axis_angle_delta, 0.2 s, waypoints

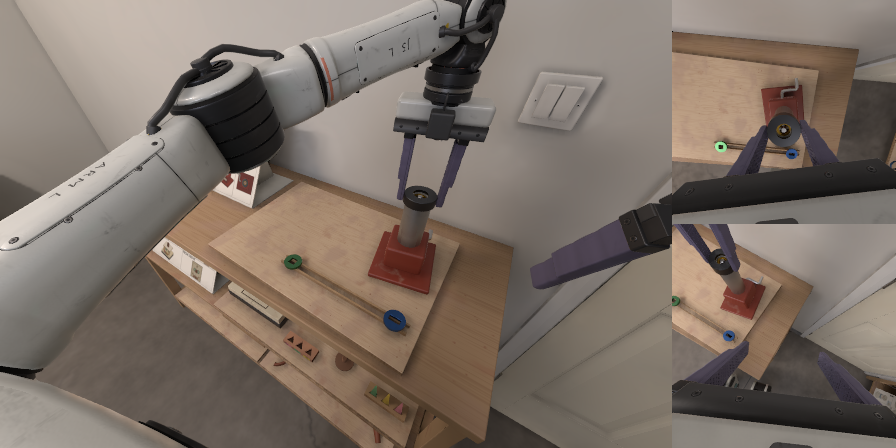R 398 -189 241, 38 7 -92, 17 -98 0, 128. L 567 20 197, 0 0 -100, 2 -100 0, 59. Base. Head 21 41. Camera 149 30 461, 71 27 -65, 35 -94 0

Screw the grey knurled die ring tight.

right position: 0.0 0.0 0.0
left position: 0.1 0.0 0.0; rotation: 0.03 0.01 -1.00 13.5; gripper: 4.9
base: 0.0 0.0 0.0
head: 0.1 0.0
